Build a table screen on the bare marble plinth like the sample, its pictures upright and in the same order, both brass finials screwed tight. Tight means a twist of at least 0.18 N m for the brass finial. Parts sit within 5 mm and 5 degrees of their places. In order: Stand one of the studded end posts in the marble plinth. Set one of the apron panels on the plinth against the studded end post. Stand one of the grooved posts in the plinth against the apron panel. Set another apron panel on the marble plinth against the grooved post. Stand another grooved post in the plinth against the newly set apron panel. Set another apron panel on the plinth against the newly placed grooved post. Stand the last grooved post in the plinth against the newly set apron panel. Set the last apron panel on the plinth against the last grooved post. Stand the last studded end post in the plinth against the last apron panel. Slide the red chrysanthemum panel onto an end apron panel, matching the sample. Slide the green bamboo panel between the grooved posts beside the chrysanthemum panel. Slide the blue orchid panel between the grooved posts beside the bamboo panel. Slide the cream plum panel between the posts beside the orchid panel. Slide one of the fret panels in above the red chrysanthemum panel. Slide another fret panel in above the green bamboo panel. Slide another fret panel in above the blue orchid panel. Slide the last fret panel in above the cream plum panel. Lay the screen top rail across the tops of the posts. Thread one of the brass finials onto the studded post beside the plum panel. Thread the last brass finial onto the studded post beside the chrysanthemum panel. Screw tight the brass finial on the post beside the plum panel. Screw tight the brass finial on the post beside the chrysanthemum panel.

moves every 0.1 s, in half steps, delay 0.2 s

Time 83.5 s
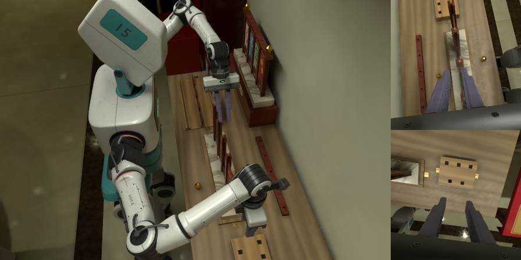C549 R527738354500600501514501401040e462695327 L516737468507590456401501486022e478679568

L489504612
L489506610
L492518608502500500503
L492534604
L496550595
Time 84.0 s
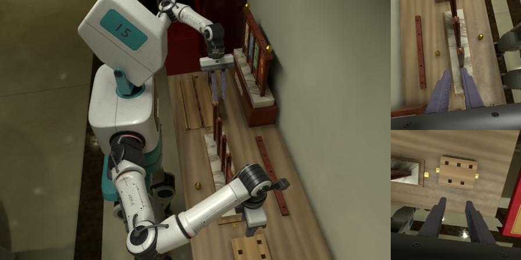C549 R527738354500600501514501401040e462695327 L514738498507590456401501486022e459689586

L500568585e451538526
L501580577e458534519
L502584571e463534516
L503582565e470528511
L502578561
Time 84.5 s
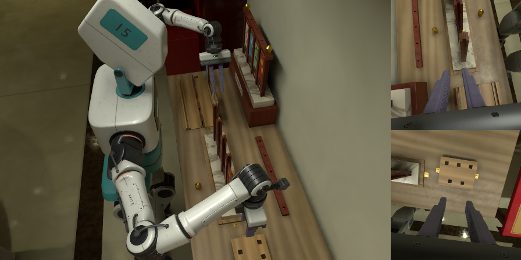C549 R527738354500600501514501401040e462695327 L513755522506590456401500486025e445700593

L502562549
L500542533
L501522518
L501508508
hold
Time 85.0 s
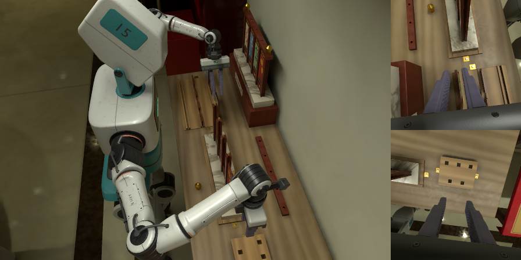C549 R527738354500600500514500401040e462695327 L514772535506590457401500486025e441704595

hold
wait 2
L500498498
hold
L500500498
hold
